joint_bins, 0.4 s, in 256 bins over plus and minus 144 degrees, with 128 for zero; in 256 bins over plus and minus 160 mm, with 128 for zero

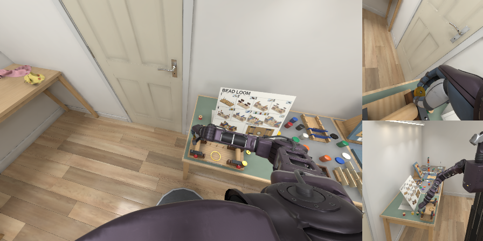R joints 35 47 -74 101 18 -48 57, 454 -147 87, -1 0 -100, 97 25 -1, 19, tips 13 24 105, 20 54 105, 5 55 105, -8 36 47, -18 35 43. Torso joints 837. Base. Head -8 55. Camera 122 -14 747, 57 -8 -82, -14 -99 0

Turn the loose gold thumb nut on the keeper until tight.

124 121 134 128 120 109 146 11 128 126 128 128 128 128 128 128 128 128 128 128 128 128 128 128 128 128 128 128 128
